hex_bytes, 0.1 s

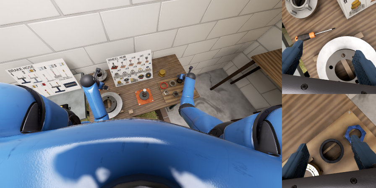R 423 817 545, 13 82 55, 97 -1 -23, 80. L -319 651 364, -12 91 41, 89 28 -36, 94. Base. Camera 897, 0 92 40, 100 0 0

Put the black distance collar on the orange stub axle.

8087F9803800800800272800800800800800800000800800800
